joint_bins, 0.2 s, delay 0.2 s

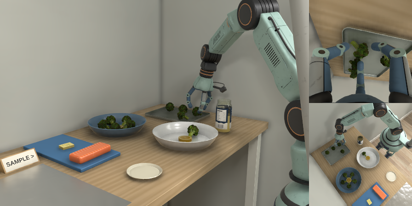R joints 32 24 89 17 49 -114, 494 -275 895, 22 1 -98, 30 95 8, 56, tips 0 -36 147, 31 18 147, -31 18 147. Torso joints 155. Base. Camera -208 927 1238, 61 -76 -23, -78 -62 -1

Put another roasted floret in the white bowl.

128 128 130 129 126 126 101 128 128 128 128 128 128 128 128 128 128 128 128 128
